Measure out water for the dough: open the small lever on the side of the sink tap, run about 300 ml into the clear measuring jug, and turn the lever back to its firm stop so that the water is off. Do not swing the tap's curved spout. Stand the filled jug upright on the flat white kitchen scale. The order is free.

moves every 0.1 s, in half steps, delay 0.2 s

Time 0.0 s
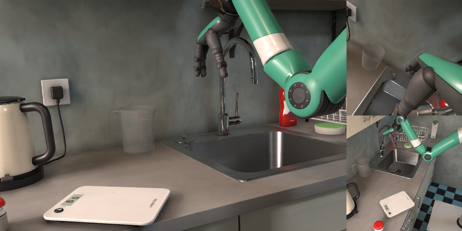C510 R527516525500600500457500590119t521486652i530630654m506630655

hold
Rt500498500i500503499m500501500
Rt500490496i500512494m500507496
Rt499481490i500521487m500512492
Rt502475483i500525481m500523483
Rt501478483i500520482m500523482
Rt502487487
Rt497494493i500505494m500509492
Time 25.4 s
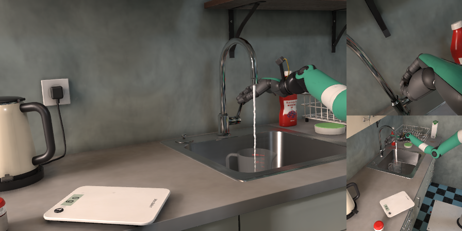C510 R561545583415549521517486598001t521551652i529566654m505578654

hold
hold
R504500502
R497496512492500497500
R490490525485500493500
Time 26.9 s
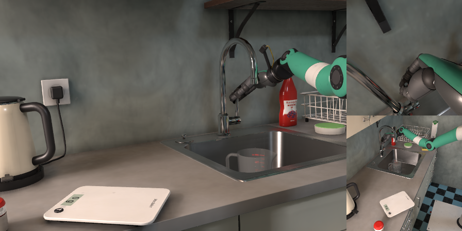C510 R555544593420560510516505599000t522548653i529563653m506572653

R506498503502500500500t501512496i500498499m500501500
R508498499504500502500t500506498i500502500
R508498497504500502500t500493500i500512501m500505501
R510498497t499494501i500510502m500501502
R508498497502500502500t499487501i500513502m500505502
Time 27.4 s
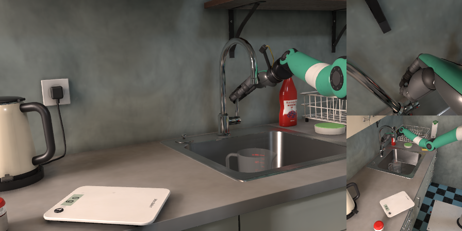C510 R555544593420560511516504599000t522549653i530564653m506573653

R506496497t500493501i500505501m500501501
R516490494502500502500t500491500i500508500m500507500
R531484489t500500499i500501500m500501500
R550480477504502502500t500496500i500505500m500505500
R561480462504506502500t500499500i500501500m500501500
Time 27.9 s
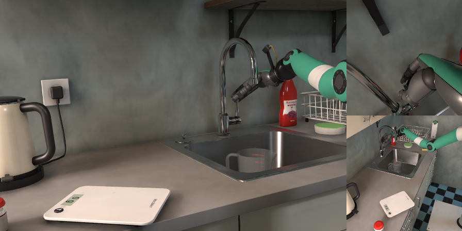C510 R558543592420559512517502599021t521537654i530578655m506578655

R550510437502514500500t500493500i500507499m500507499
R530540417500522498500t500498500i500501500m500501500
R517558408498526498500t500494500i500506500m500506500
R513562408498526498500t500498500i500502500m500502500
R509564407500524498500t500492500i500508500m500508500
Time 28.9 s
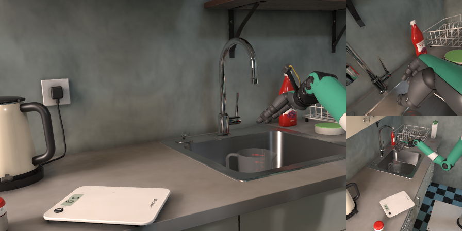C510 R575560554431560540550500586043t521526653i530589655m506590655

R508552415500518500500t500481500i500518500m500518500
R505544429500516500500t500481500i500517500m500518500
R503534447498512500500t501485500i500514500m500518499
R503522466498506500500t501483497i500517497m500518498
R502512484t500481494i500518494m500518495
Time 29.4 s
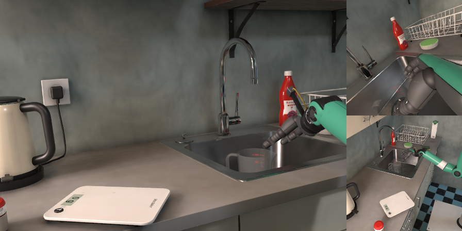C510 R578573533440561552565500576088t521504653i530612655m506612655

R499504494500500498500t500481492i500519491m500516493
Rt504485491i500515491m500514491
R500500500500500500500t502492494m500508494
Rt499497496i500504497
R496504502t497500499i500501500m500501500
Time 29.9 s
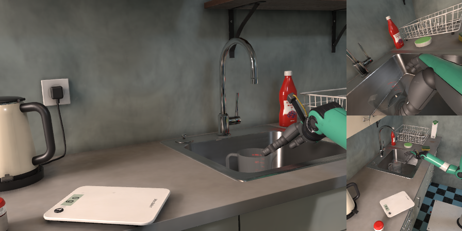C510 R579577526443562554568500573119t522474646i530641646m506641648

R489510509t498500500i500499501
R482518518t499501501i500499500
R472526525t500506503i500496502m500498501
R469530529t500502502m500497502
R467532529t500505502i500496502m500497501
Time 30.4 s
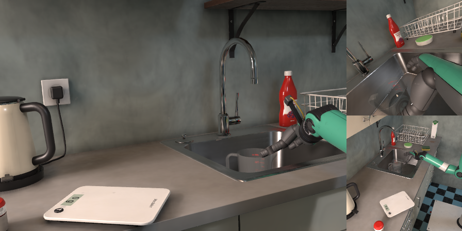C510 R577580529443561554568500573119t521472643i530645644m506646645

R465532530t500497499i500501500m500499501
R469532529t500502501i500501500
R472528527t500506502i500495502m500497501
R478520520t500501501i500497502m500497502
R487512511t500505502i500495502m500497501
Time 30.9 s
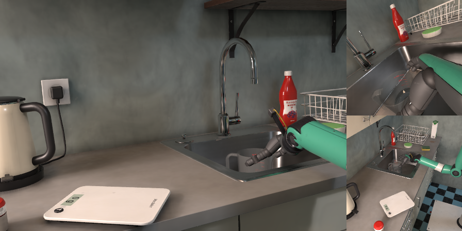C510 R567589537443561554568500573119t521475645i530643646m506643647

R494504505t500495498i500503499m500501500
Rt500502500i500499500m500499500
Rt500511503i500493502m500496501
Rt500501501i500498502m500497502
Rt501503503i500495504m500493505
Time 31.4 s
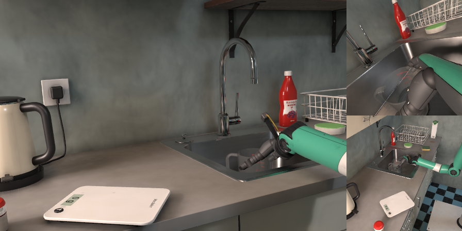C510 R564592540443561554568500573119t521478646i530639647m506640648

Rt501503504i500495505m500491506
Rt500507504i500490505m500490504
Rt500509504i500501500m500489502
Rt501500500m500489500
Rt500510503i500492503m500498501
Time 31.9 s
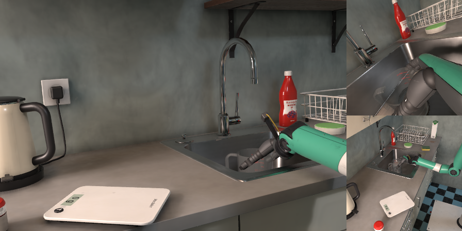C510 R564592540443561554568500573119t521484651i530633652m506630654

Rt500524505i499479506m500496501
Rt500540506i499471507m500492501
Rm500490500
Rt502536505
Rt502529503i499475505m500490501
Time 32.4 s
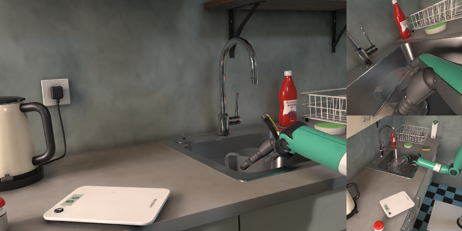C510 R564592540443561554568499573119t521485651i530633652m506623655

Rm500490501
hold
hold
R500484500
R498464498
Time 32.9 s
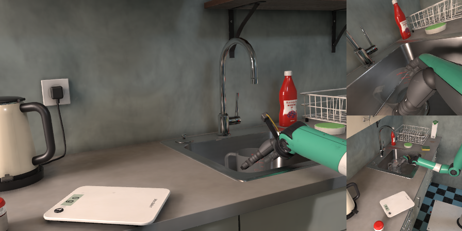C510 R564592540443561554568499573110t521493653i530627654m506621655

R495434494
R491414487
R481410470
R469412453
R462418441500498500500
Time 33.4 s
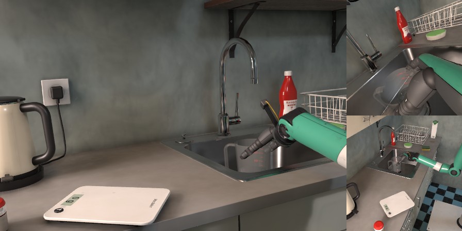C510 R563580538443562554569500573110t520493653i530626654m505620655

R460422438
R458424436
R455426434500496502500
R455428432t504530503i499480504
R455432430500496500500
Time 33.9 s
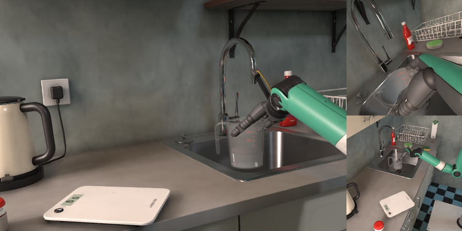C510 R555561524443562554568500573110t520493653i530626654m505620655

R449440427500494500500
R445450425500492502500
R440462423500490502500
R436474422500488500500
R434484420500486500500
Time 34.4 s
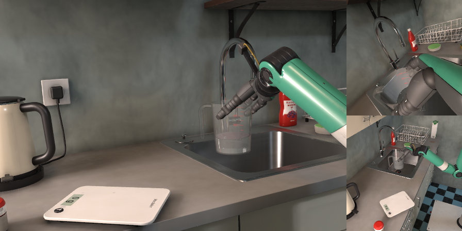C510 R540542502441561552566500576110t521493653i529626654m505620655

R432490420498484502500
R432494420498484502500
R432494420500486500500
R432494420500484500500
R432494420498484502500
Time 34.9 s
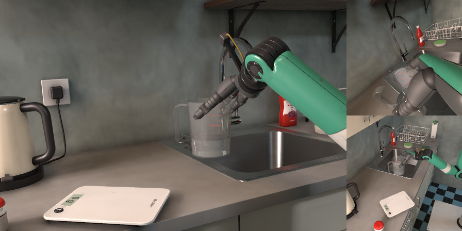C510 R522539480435561545557500582110t521492653i529626654m505620655

R432494420498484502500
R432494420500484500500
R432494420500484500500
R432494418498486500500
R432494418498486502500
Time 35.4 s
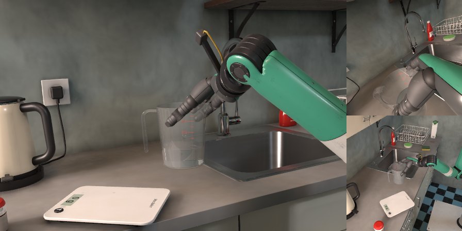C510 R503538458430562536545499589110t521492653i529626654m505620655

R432494420500484502500t502529503
R432494422500484500500
R432494422498486500500
R441494427498486502500
R450494439500488502500
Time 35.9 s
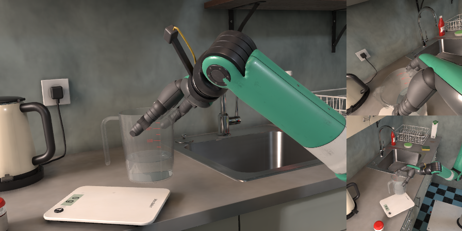C510 R486537437426562528535499594110t521492653i529626654m505620655

R464494457500490500500
R475496472
R489496487
R497498494498498502500
hold
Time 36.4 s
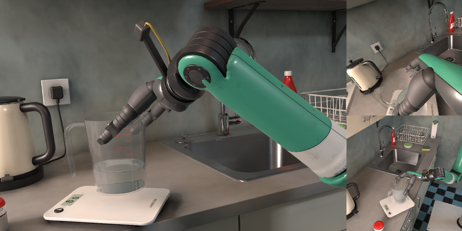C510 R472536421424562521526499597110t520492653i529625654m505620655

hold
R500508502
R498520502
R498526502
R498526502
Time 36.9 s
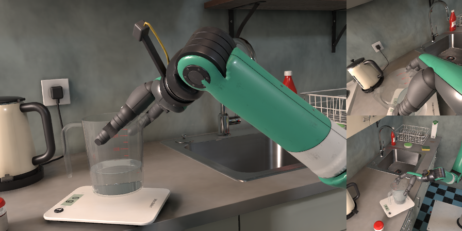C510 R471537420423561520525500597110t520492653i529625654m505620655

R500524502
R500520502
R500510502
hold
hold
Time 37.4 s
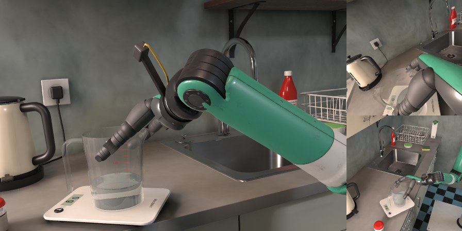C510 R471545421423561520525500597110t520492653i529625654m505620655

R500504500t501515502i499491502m500496500
Rt499500500i500499500m499500500
R500502500t500499500i500501500m500501500
Rt500499500i500502500m500502500
Rt500500501m500503500
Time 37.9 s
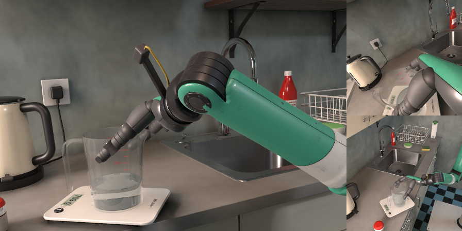C510 R471545421423561520525500597111t521491652i530625654m506620655

Rt501500500i500501500m500503500
Rt501495498i500506497m500510498
Rt502495498i500506497m500510498
Ri500506496
Rt500499499i500501499m500504499
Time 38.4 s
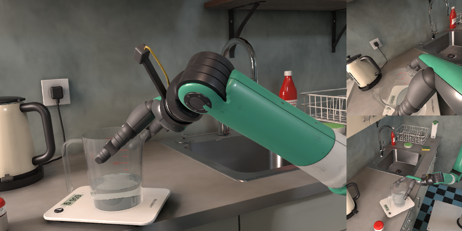C510 R471545421423561520525500597119t520486651i530631653m505625655

R506494497t500498499i500500499m500504498
R518484496i500499501
R533470493t500494497i500504498m500507496
R547456487t500495497
R557444485t500495497i500505497m501505497
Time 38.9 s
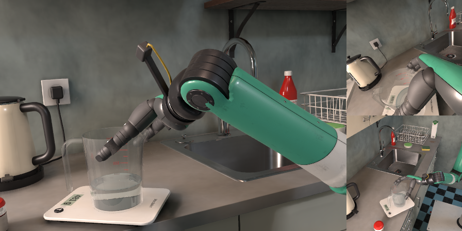C510 R473543420423561520525500597119t522481649i530635650m505635652

R563434484t500496497i500504497m501504497
R561434484
R553442487
R541454490t500499499i500501499
R527466493
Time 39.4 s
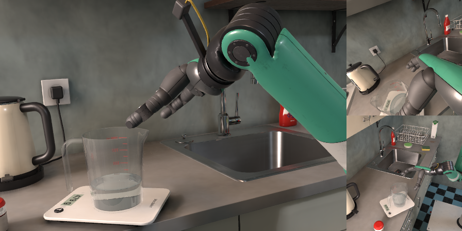C510 R488528416423561519525500597119t522474645i530641646m506642647

R516480496
hold
R502498500
hold
hold
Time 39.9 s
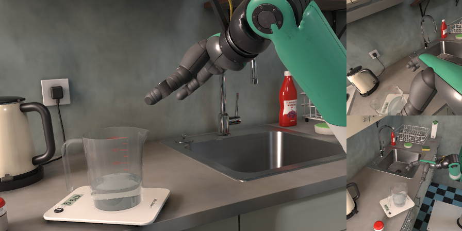C510 R495520414423561519525500597119t522474644i530642645m506643647

hold
hold
hold
hold
hold
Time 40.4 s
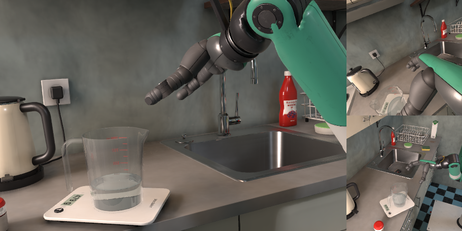C510 R495520414423561519525500597119t522474644i530642645m506643647

hold
hold
hold
hold
hold
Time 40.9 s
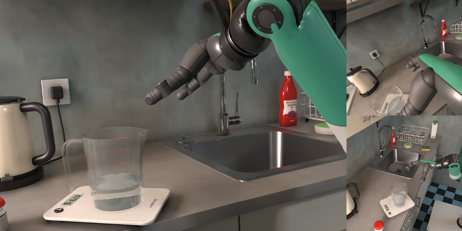C510 R495520414423561519525500597119t522474644i530642645m506643647

hold
hold
hold
hold
hold
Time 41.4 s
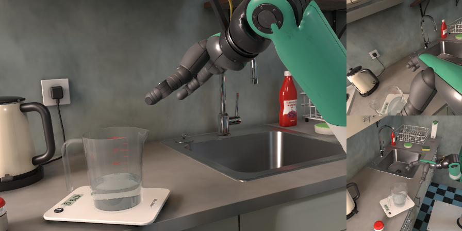C510 R495520414423561519525500597119t522474644i530642645m506643647

done
